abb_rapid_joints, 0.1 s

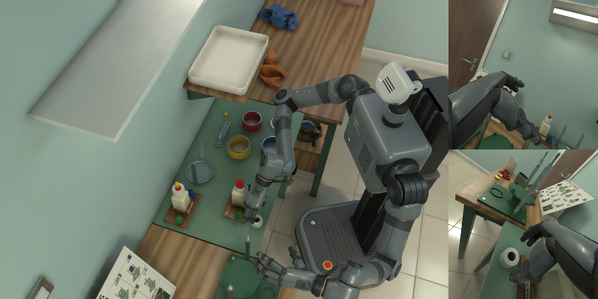R joints 45 38 -63 116 34 -65 40, 509 49 73, 2 2 -100, 73 68 2, 68, tips 17 5 124, 27 89 125, 6 89 124, -13 41 67. L joints 7 25 38 124 86 -72 30, 525 331 338, 32 -89 -31, -91 -20 -36, 96, tips 17 13 122, 29 -106 124, 6 -107 125, -18 -107 121. Torso joints 592. Base. Camera 733 793 1564, -9 -58 -81, -98 19 -3
T_ROB_R: MoveAbsJ [44.8,37.9,-62.6,115.9,33.8,-64.7,39.5], vmax, fine, tool0;
T_ROB_R: g_MoveTo 68.1;
T_ROB_R: Set_thumb [16.8,4.6,123.5];
T_ROB_R: Set_index [27.5,89.4,124.7];
T_ROB_R: Set_middle [5.6,89.1,124.4];
T_ROB_R: Set_ring [-13.1,40.6,66.9];
T_ROB_L: MoveAbsJ [7.1,24.6,37.8,124.2,85.6,-71.8,29.7], vmax, fine, tool0;
T_ROB_L: g_MoveTo 96.0;
T_ROB_L: Set_thumb [16.8,12.6,122.0];
T_ROB_L: Set_index [29.1,-105.9,123.5];
T_ROB_L: Set_middle [5.6,-106.9,124.6];
T_ROB_L: Set_ring [-18.0,-107.0,121.0];
Set_torso [592.0];
Set_base [0.0,0.0,0.0];

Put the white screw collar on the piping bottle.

T_ROB_R: MoveAbsJ [43.2,35.9,-64.7,112.8,30.5,-62.2,39.8], vmax, fine, tool0;
T_ROB_R: g_MoveTo 62.4;
T_ROB_R: Set_thumb [16.8,7.6,123.5];
T_ROB_R: Set_index [27.5,87.4,124.7];
T_ROB_R: Set_middle [5.6,87.1,124.3];
T_ROB_R: Set_ring [-13.1,39.5,66.9];
